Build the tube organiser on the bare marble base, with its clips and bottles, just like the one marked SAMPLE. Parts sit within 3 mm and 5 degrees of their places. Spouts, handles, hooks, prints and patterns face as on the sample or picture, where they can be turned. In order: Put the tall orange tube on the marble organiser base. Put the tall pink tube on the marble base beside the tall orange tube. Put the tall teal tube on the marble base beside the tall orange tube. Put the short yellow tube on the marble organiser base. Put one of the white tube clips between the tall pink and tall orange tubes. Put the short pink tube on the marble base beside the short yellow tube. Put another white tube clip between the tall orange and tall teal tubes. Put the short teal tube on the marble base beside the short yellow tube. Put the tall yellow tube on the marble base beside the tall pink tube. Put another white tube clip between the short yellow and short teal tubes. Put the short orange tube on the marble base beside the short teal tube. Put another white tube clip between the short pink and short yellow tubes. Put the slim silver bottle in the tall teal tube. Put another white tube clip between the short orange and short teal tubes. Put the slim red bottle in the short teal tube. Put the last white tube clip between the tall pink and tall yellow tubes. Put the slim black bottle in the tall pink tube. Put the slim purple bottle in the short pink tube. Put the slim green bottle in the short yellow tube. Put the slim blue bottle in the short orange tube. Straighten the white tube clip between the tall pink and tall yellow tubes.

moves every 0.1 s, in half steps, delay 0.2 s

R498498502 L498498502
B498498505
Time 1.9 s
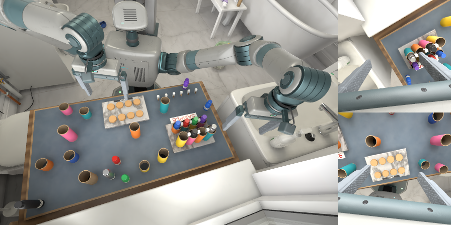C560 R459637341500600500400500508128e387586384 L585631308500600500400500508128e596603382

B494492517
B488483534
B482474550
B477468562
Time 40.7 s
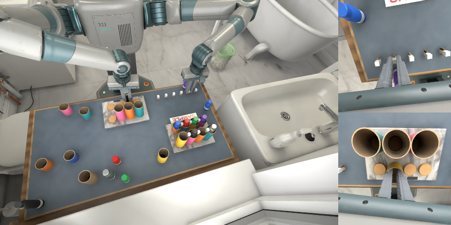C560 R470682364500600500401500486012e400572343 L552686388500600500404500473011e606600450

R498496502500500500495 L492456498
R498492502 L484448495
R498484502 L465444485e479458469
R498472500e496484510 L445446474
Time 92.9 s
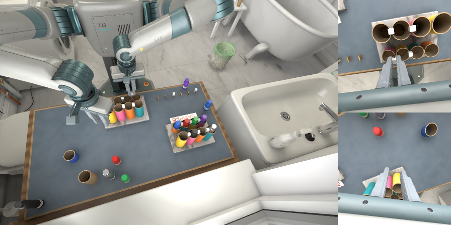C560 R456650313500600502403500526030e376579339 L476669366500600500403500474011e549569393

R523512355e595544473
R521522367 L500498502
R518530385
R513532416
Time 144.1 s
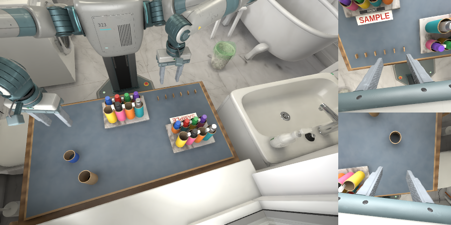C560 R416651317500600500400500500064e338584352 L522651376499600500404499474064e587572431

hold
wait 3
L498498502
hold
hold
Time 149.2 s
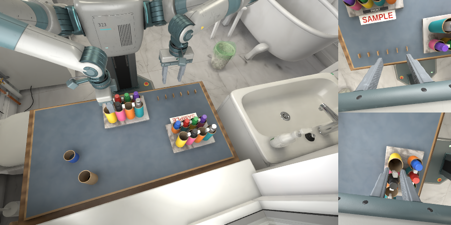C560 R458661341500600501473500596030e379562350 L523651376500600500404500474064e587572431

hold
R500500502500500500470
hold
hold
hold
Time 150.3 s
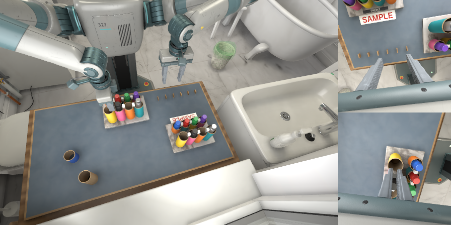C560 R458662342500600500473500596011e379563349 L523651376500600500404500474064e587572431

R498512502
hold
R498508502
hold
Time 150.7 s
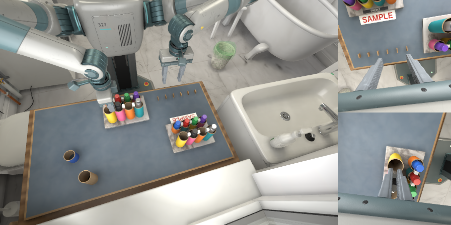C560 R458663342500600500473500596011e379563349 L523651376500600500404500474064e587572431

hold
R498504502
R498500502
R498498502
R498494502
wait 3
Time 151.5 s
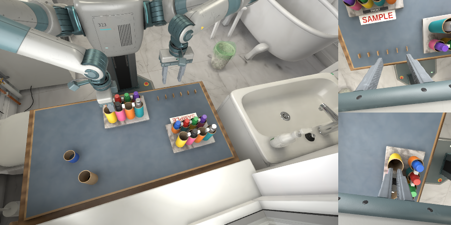C560 R458663341500600501473500596011e379563349 L523652376500600500404500474064e587572431

hold
hold
R500492502
hold
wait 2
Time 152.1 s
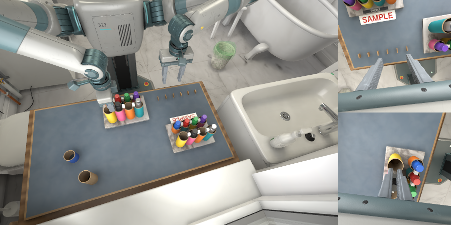C560 R458663341500600500473500596011e379563349 L523651376500600500404500474064e587572431

hold
R500490502
R500484502
R500476502
R500470504
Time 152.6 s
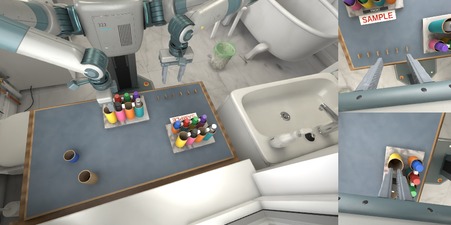C560 R458662341500600500473500596011e379563349 L523651376500600500404500474064e587572431

R500470502
R498476502
R498486502
R498492502
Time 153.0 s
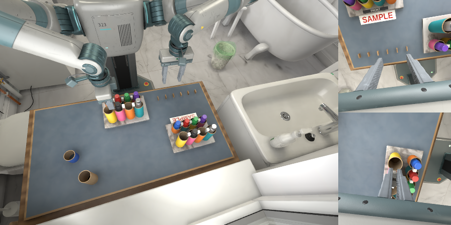C560 R458657342500600500473500596011e378561350 L523651376500600500404500474064e587572431

hold
hold
hold
hold
hold
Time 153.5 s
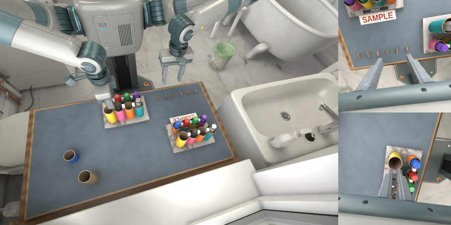C560 R458656342500600501473500596011e378561351 L523651376500600500404500474064e587572431

R498500500
R498502500
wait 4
R500504502
R500510502
R498514502
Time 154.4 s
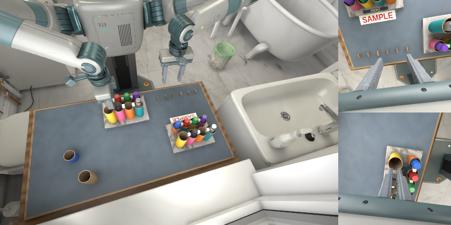C560 R458657341500600501473500596011e378561350 L523651376500600500404500474064e587572431

R498514502e510502498
R498516502e510502496
R498518502e510504496
R498524502e508510490
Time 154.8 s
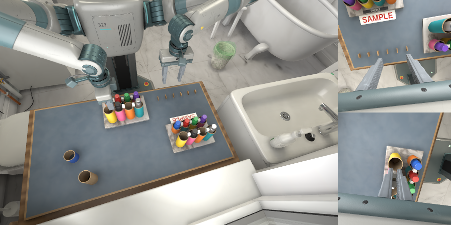C560 R458659341500600501473499596011e379562350 L523652376500600500404500474064e587572431

R500526502e508514488
R498524502
R498520502
hold
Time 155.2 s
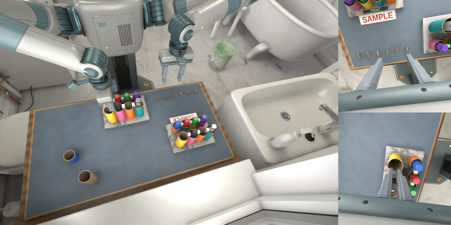C560 R458663342500600500473500596011e379563349 L523651376500600500404500474064e587572431

R498512502
R498508502
R498502502
R498498502
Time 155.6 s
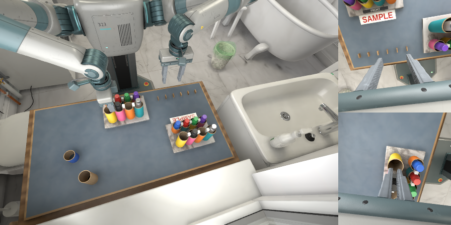C560 R458663342501600500473500596011e379563349 L523651376500600500404500474064e587572430

R498496502
hold
hold
hold
hold
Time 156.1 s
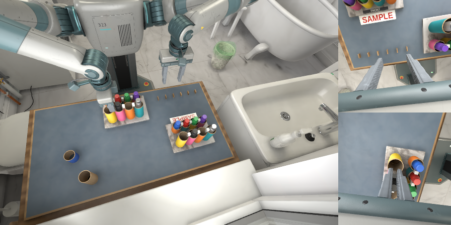C560 R458663342500600501473500596011e379563349 L523651376500600500404500474064e587572431

hold
R498498502500500500519
hold
hold
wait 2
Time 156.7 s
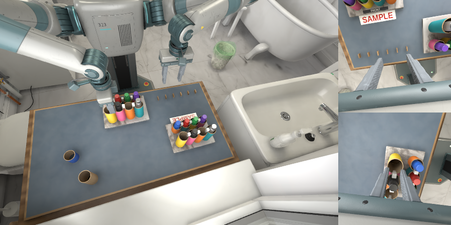C560 R458663342500600501473499596030e379563349 L523651376500600500404500474064e587572431

R498492502
R498484502
R498466502
R496448502498500500534
R490430498
R478418495e471476527
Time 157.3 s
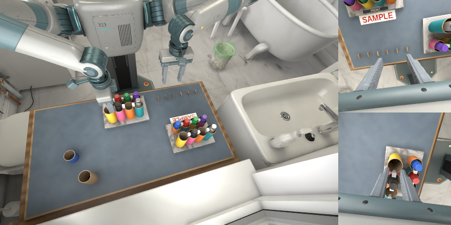C560 R458659342500600500473500596031e378562350 L523651376500600500404500474064e587572431

R460412495e455478530
R442412494e439482532
R424420491e423490531
R412432489e415498529
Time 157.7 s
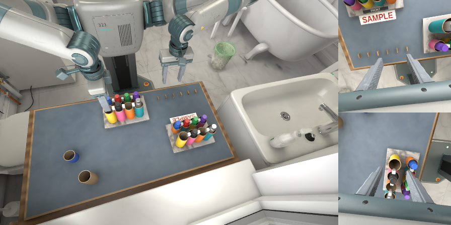C560 R453646341500600500473500596064e371558355 L523652376500600500404500474064e587572431

R412450489e419506525
R420466491e431510522
R440480494
R460488497
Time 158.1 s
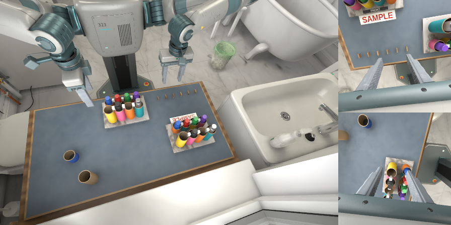C560 R439636339501600500473500596064e357558360 L523651376500600500404500474064e587572431

R478494499
hold
R496498502
hold
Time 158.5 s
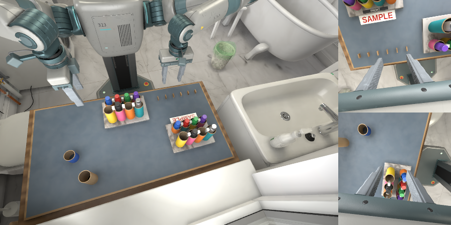C560 R434635338500600500473500596064e353559361 L523651376500600500404500474064e587572431

hold
hold
hold
hold
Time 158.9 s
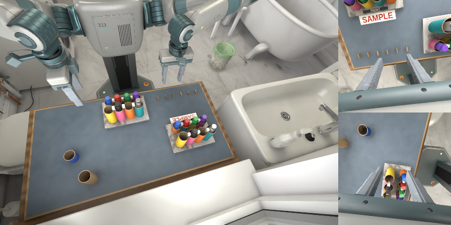C560 R434635338500600500473500596064e353559361 L523651376500600500404500474064e587572431

hold
hold
hold
hold
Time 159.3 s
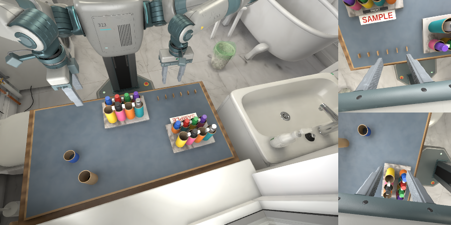C560 R434635338500600500473500596064e353559361 L523651376500600500404500474064e587572431

done
